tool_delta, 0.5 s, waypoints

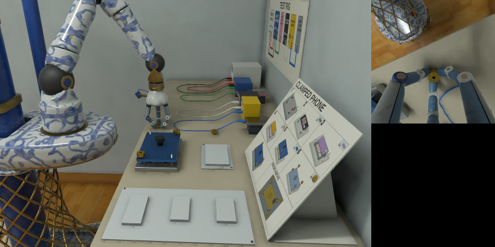R -116 487 1172, 1 100 0, 84 -1 54, 20, tips 0 -17 146, 16 9 146, -16 9 146. Base. Camera 505, 0 38 92, 100 1 0

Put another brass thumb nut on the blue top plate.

R494498451500500485485t500508496i490494495m510494495 B500500500
